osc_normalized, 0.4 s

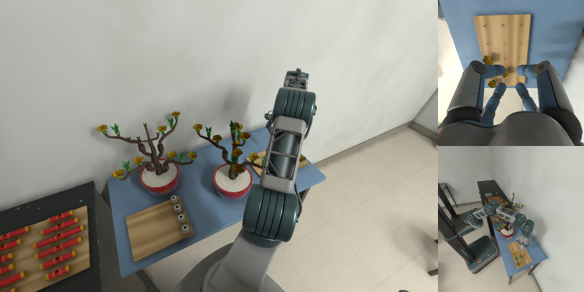R 315 -606 156, 0 0 -100, 44 -90 0, 38, tips 0 -29 158, 28 0 158, 0 28 158, -28 0 158. Base. Head -45 44. Camera -2 104 791, 51 -51 -69, -71 -71 0

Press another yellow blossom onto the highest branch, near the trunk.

[-0.188, -0.200, -0.410, 0.002, 0.012, 0.030, 0.51, 0.000, -0.006, 0.000, 0.000, 0.000, 0.000, 0.000, 0.007, 0.000, 0.000, 0.000, 0.000, 0.000, 0.000, 0.000, 0.000, 0.000]
